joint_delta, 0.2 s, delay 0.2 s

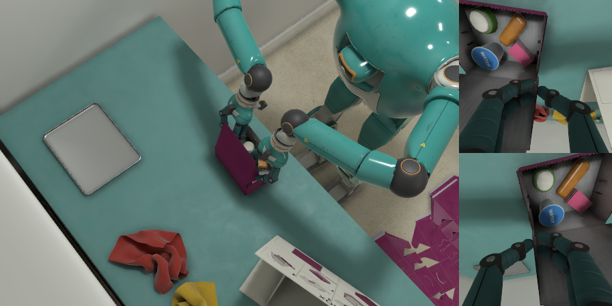R joints 103 50 -76 105 69 -82 -1, 552 -79 121, 39 -1 -92, 15 99 6, 5, tips 0 -11 143, 12 11 145, -12 10 145. L joints 110 51 -86 105 73 -73 -6, 556 75 123, 40 -2 -92, -4 100 -4, 4, tips 0 11 143, 12 -11 145, -12 -11 145. Torso joints 435. Base. Camera 1033 500 1624, -27 -32 -91, -81 59 4

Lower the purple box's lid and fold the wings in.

R486507477576388497587495t500507498i500494498m500494499 L486512481581372501606496t500494497i500505498m500504499 B500500500
